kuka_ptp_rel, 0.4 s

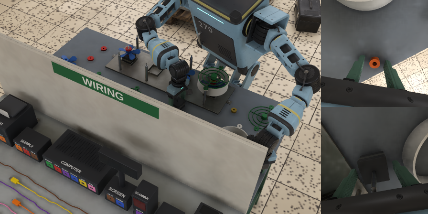R joints 97 -3 -91 79 -103 87 -12, 436 94 38, 0 0 -100, 100 9 0, 78. L joints 116 72 -121 73 -80 66 -121, 454 600 14, 0 0 -100, -88 48 0, 43. Torso joints 458. Base. Camera 1425 1036 1445, -47 -50 -73, -74 67 1

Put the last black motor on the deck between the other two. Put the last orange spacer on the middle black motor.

R: PTP_REL {A1 -0.01, A2 -0.03, A3 -0.02, A4 -0.06, A5 0.00, A6 0.00, A7 -0.02}
R: GRIP(43.9)
L: PTP_REL {A1 -0.07, A2 -0.04, A3 0.01, A4 -0.09, A5 0.06, A6 -0.04, A7 -0.06}
L: GRIP(16.8)
